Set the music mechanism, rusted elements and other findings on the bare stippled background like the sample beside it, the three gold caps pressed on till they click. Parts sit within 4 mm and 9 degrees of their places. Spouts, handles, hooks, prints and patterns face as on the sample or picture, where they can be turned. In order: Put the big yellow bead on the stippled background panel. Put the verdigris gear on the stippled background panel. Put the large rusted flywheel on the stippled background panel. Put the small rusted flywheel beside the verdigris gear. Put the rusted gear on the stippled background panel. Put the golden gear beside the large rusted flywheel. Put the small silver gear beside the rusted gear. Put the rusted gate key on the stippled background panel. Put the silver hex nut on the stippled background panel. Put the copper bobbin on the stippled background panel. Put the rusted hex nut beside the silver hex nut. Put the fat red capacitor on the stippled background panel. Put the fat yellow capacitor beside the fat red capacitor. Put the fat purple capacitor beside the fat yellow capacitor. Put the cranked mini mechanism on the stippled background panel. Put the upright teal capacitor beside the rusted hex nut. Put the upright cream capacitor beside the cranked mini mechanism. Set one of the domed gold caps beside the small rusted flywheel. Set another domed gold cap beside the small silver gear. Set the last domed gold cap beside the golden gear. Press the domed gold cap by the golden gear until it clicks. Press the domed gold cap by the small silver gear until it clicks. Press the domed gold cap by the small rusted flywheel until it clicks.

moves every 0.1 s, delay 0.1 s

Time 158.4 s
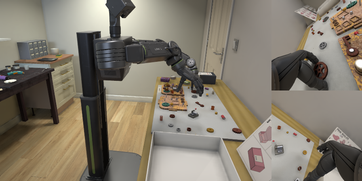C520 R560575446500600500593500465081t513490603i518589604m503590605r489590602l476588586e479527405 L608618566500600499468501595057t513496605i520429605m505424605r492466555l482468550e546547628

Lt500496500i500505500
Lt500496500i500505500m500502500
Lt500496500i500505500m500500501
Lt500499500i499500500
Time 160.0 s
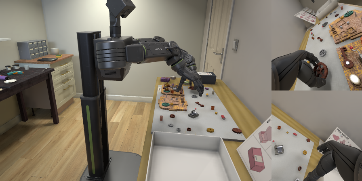C520 R560575446500600500593500464081t513490603i518589604m503590605r489590602l476588586e479527405 L599608561500600500471500596045t512491605i521434606m505433605r492466549l482466544e543540632

L445483470500503500500t502487499i499510498r500499498l500499499
L443487469
L442490468499503501500
L441494468
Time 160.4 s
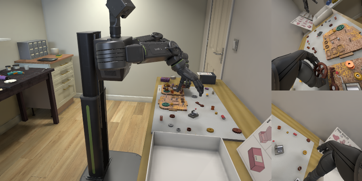C520 R560575446500600500593500465081t513490603i518589604m503590605r489590602l476588586e479527405 L580603551501600500474500596045t512491605i521434606m505433605r492465547l482465543e541533634

L442497468499503501500e506488491
L443501468t503487499r499499499l500499500e510492487
L447504471500503500500
L454508475500503501500
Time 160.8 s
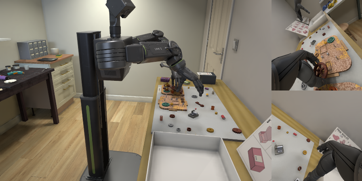C520 R560575446500600500593500465081t513490603i518589604m503590605r489590602l476588586e479527405 L561603541501600500476500597045t513491605i521434605m505433605r491465547l482465543e543531631

L464511481
L476514488499502501500
L485513493
hold
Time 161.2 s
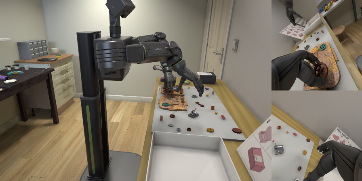C520 R560575446500600500593500465081t513490603i518589604m503590605r489590602l476588586e479527405 L551607536500600500479500598045t513491605i521434605m505433605r491464547l482464543e546535628

L497503499500501500500
hold
hold
hold
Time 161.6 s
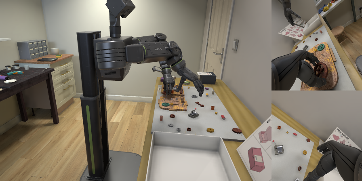C520 R560575446500600500593500465081t513490603i518589604m503590605r489590602l476588586e479527405 L551608535500600500480500598045t513491605i521434605m505433605r491464547l482464543e547536627

L500500499
L500501498
L500502498
L499503499
L499503500
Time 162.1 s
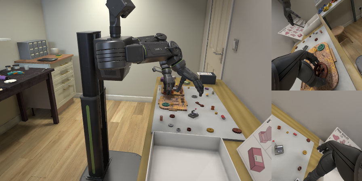C520 R560575446500600500593500465081t513490603i518589604m503590605r489590602l476588586e479527405 L551609534500600500480500598045t513491605i521434605m505433605r491464547l482464543e547536626

L499503501
L499504501
L499507501
L499510501t500487499r500499500
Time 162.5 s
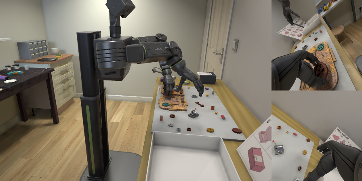C520 R560575446500600500593500465081t513490603i518589604m503590605r489590602l476588586e479527405 L551610534500600500480500598045t513491605i521434605m505433605r491464547l482464543e547538626

L499512501
L499511500
L499509500
L499506500
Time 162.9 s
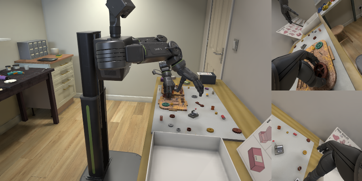C520 R560575446500600500593500465081t513490603i518589604m503590605r489590602l476588586e479527405 L551614534499600500480500598044t512490605i521434605m505433605r491464547l482464543e548541626

hold
hold
L499500501t503487499
hold
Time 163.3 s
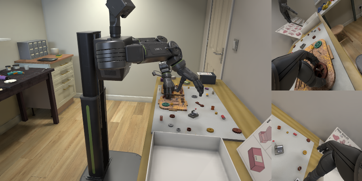C520 R560575446500600500593500465081t513490603i518589604m503590605r489590602l476588586e479527405 L551615534500600500480500598044t512491605i521434605m505433605r491464547l482464543e548541626

hold
Rr500499500
Ri501500500m501500500r500483501l501493503
Ri502500500r501456489l503469505
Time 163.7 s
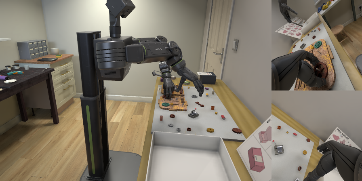C520 R560575446500600500593500465081t513490603i518589604m503590605r489589602l476588586e479527405 L551615534500600500480500598045t513491605i521434605m505433605r491464547l482464543e548541626

Rm502500500r502448464l506449488
Rr502465456l505455464
Rr501488467l504479461
Rl501497477
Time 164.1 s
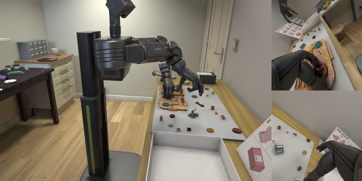C520 R560575446500600500593500465081t513490603i520589604m505590605r491535570l482536574e479527405 L551615534500600500480500598045t513491605i521434605m505433605r491464547l482464543e548541626

Rr500500496l500501493
R499500502500499500500t500502501i500495501m500497500r500500498l500500498 Lt501490499i498508499m500501500
R498503506500494500500t500508501i500489501m500492500 Lt500497500i499503500
R496506511500488500500t500511501i500486501m500488500l500500499 L499501501t500501500i500499500m500499500
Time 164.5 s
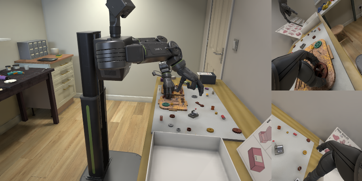C520 R560575446500600500594500465081t513491604i520586605m505588605r491533556l482533551e479527405 L551615534500600500480500598045t513491605i520434605m505433605r491464547l482464543e548541626

R495511516500482500500t500513500i500488500m500488500 Lt500501500i501499500m500498500
R496514520500479500500t500512500i500489500m500488500 L499500501500499500500t500502500i501498500m500497500
R497518522500478500500t500512500i500495500m500488500 L500492501500498500500t500502500i500498500m500497500
R497521523500478500500t500507500i500496500m500495500 L501483502500495500500t500506500i500493500m500495500r500501501l500501501
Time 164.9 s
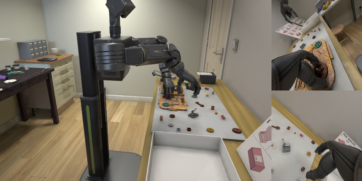C520 R559579451500600500599500485052t513506604i520570606m505572605r491533556l482533550e479529404 L551615535500600500479500598049t513493605i521432605m505430605r491464547l482464543e548541626

R495525524500478500500t500505500i500497500m500495500 L506470506500489500500t500503500i499493500r500500503l500500502
R493527524500478500500t500509499i500494499m500496499r500501499l500500499 L512463512500483499500i499495500r500501504l500501503e488481515
R490529524501478499500t500501500i500498500m500498500r500501500e504512499 L521461522500479499500i499499500r501503504l501502505
R487530523501478499500t500508499i500495499m500495499r500500499e503516499 L530464531500477500500r500502503
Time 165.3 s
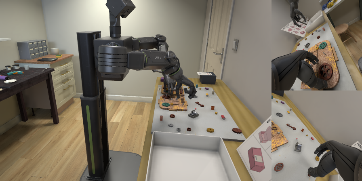C520 R558588459500600500599501511037t513515604i520564605m505565605r491534555l482533550e481531404 L554606537500600500466500594058t513496605i520425606m505426605r491465550l481465546e544536631

R485532522501478500500t500497500i500501500m500501500r500500501e502517498 L536470540500476500500r500501504l500500502
R483534521500478500500l501500500e505513500 L540476546500476500500l500500501
R484536519500478500500e507512501 L541482551500476500500l500500501
R485536517500479500500e508512501 L540486555501476500500m500499501
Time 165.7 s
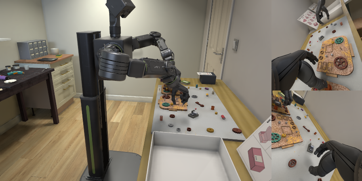C520 R554597466500600500594500533037t513515604i520564605m505565605r492534556l482533550e482536404 L564597548500600499444500583058t513496605i520425606m505426605r492467554l482466549e536533639

R488533513500481500500e506513500 L537490557501476500500
R492529509500483500500e508510501 L534492557501475500500
R495519505 L530495554501475500500
R498509502501494500500 L526497550501475499500
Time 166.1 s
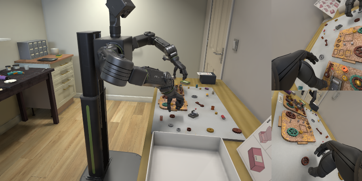C520 R550610471500600500583500556040t513513604i520565605m505566605r492534556l482533550e485540404 L579592569499600499421500561058t513496605i520425606m505425606r492467555l482467549e524534649

L522499542501476499500
L518500534501478499500
L511500521501484500500
L505500510
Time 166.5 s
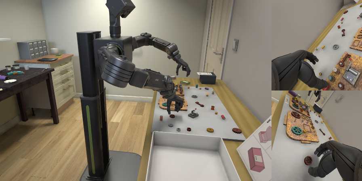C520 R549612471500600501581500559040t513513604i520565605m505566605r492534556l482533550e485540404 L587592583500600500407500537058t513496605i520425606m505425606r492467555l482467549e520536651

hold
hold
hold
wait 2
R499500499 L499499499
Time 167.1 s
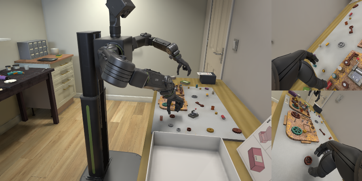C520 R549612471500600501581500559040t513513604i520565605m505566605r492534556l482533550e485540404 L588592584500600500406500533058t513496605i520425606m505425606r492467555l482467549e520536651

hold
hold
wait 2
R499502504 L499500500
R499506508
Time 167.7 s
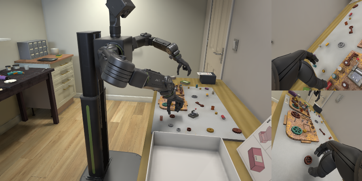C520 R549612471500600501581500559040t513513604i520565605m505566605r492534556l482533550e485540404 L588592584500600500406500533058t513496605i520425606m505425606r492467555l482467549e520536651

R500511510
R500515508
R500514505
R499511502
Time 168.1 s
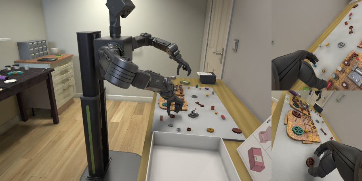C520 R550616474500600501581500559040t513513604i520565605m505566605r492534556l482533550e489542405 L588592584500600500406500533058t513496605i520425606m505425606r492467555l482467549e520536651

R499508500
R499506500
hold
hold
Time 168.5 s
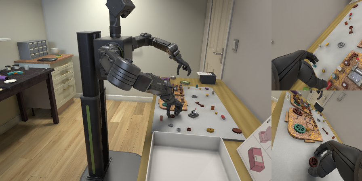C520 R550619474500600501581500559040t513513604i520565605m505566605r492534556l482533550e489543406 L588592584500600500406500533058t513496605i520425606m505425606r492467555l482467549e520536651

Rm500500501
Rt500500501i501501501
hold
Rt500503500i500498500m500498500
Rt500505500i500494500m500495500
hold
Ri500494500m500495500
Rt500505500i500493500m500495500
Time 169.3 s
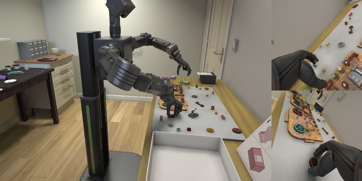C520 R550618474500600501581500559035t512514605i520563606m505561605r492534556l482533550e490543406 L588592584500600500406500533058t513496605i520425606m505425606r492467555l482467549e520536651

Rt500506500i500492499m500495500
Ri500491499m500495500
Rt500506500i500491499m500495500
Rt500506500i500494500m500495500
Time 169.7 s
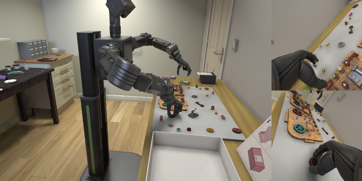C520 R550618474500600501581500559026t512518605i520556606m505556605r492534556l482533550e489543406 L588592584500600500406500533058t513496605i520425606m505425606r492467555l482467549e520536651

Rt501501500i500495500m500499500
Rt501506499i499498499m500498499r500500499
R499502499t501511497i499497498m500496498r500500498l500500499
Rt501515496i499496498m500494497r500500497l500500498
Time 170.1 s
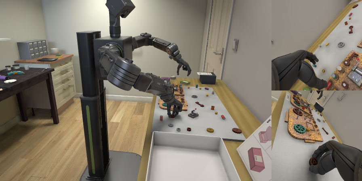C520 R550618474500600501581500559022t512519605i520552606m505554605r492534555l482533550e490543406 L588592584500600500406500533058t513496605i520425606m505425606r492467555l482467549e520536651

Rm500495498
R499500500t501515497i499495499m500494498r500500498l501500498
R500496500500499500500r500500498l501500498
R499491501500497499500r500500498
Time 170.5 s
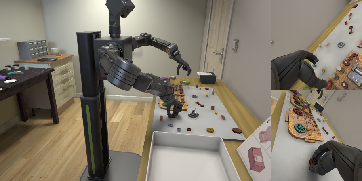C520 R549618474499600501581500559020t512520605i520552605m506554605r492534553l483533547e489543406 L588592584500600500406500533058t513496605i520425606m505425606r492467555l482467549e520536651

R499484503500490499500t501512497m499494498r500500498l500500498
R497480507500484500500t500509498i499495499m499495498r500500498l500500498e500491500 L498499500
R497479513500479500500r500500498e507489503
R496480519500477500500m500495498r500501498l500501499e513489505
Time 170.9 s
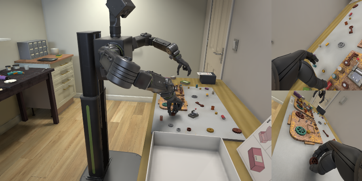C520 R549613475500600500573500568020t512520605i520553606m505554605r492534550l482533545e489540406 L588592584500600500406500533058t513496605i520425606m505425606r492467555l482467549e520536651

R496483524500477500500l500501499e520488508
R495485528500477500500e524488510
R494488531500477500500e527488511
R494490532501477500500r500501499l500501499
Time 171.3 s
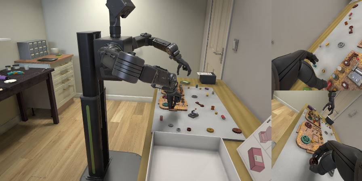C520 R548608483500600500552500585020t512520605i520552606m505554605r492535549l482534544e497536408 L588592584500600500406500533058t513496605i520425606m505425606r492467555l482467549e520536651

R494493533501477500500
R494496533501477500500
R494497532500477500500
R494499529500477500500
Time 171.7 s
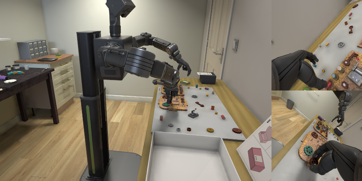C520 R547606495500600500527500596020t512520605i520552606m505554605r492535548l482535543e507535414 L588592584500600500406500533058t513496605i520425606m505425606r492467555l482467549e520535651

R494502525500477500500
R495505521501477500500
R496508515501478500500t500511497i499495498r499501499e520511516
R497509510501480500500t500512497m500494498e516510513
